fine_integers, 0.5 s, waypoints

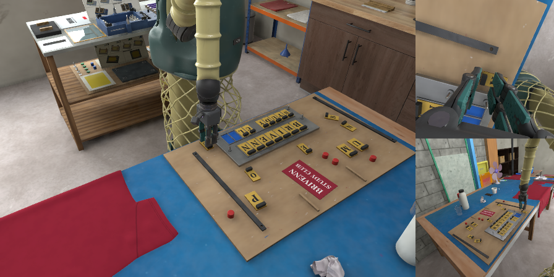R 438 -493 63, 0 0 -100, -96 28 0, 24. Base. Camera 1056 -1213 845, -50 58 -64, 76 65 0
43833,-49288,6262,-18848,25128,-8,2449,0,0,0

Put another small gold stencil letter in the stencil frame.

43814,-49312,3326,-18849,25130,-3,2448,3,0,3
